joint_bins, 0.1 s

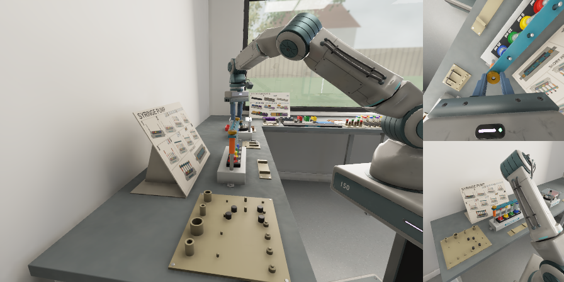R joints 24 50 -59 75 43 78 163, 399 -490 194, 0 2 -100, 91 42 1, 28. Torso joints 490. Camera 679 421 338, -17 -95 -26, -98 18 -1

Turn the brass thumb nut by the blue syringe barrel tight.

128 128 128 128 128 128 128 1 128
